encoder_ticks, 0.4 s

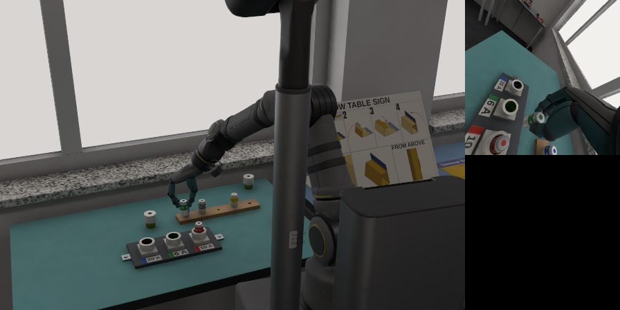R joints -7 22 16 102 37 37 -76, 460 251 113, 0 0 -100, 33 94 0, 14, tips 13 25 104, 20 53 105, 5 50 105. Torso joints 494. Base. Camera -775 436 792, 89 -23 -40, -25 -97 -1
1965,2301,2232,3213,2475,2466,1178,14,13,25,104,20,53,105,5,50,105,494,0,0,2048

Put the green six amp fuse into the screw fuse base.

1924,2300,2266,3274,2494,2386,1181,1,14,35,101,19,47,103,5,45,103,493,0,0,2048
